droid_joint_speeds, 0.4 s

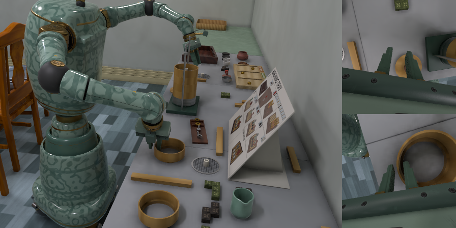R joints 90 68 -95 84 -92 80 -101, 511 -388 32, 1 39 -92, 100 -4 -1, 20. L joints 119 51 -111 98 -111 71 8, 608 261 155, 36 -13 -92, -35 -94 -1, 28. Torso joints 241. Base. Camera 674 -1311 618, -11 89 -44, 99 14 4

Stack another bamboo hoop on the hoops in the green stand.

[0.00, -0.01, 0.00, -0.01, 0.00, 0.01, -0.01, 1.00, 0.00, 0.00, 0.00, 0.00, 0.00, 0.00, 0.00, 0.75, 0.000, 0.000, 0.000, 0.000]
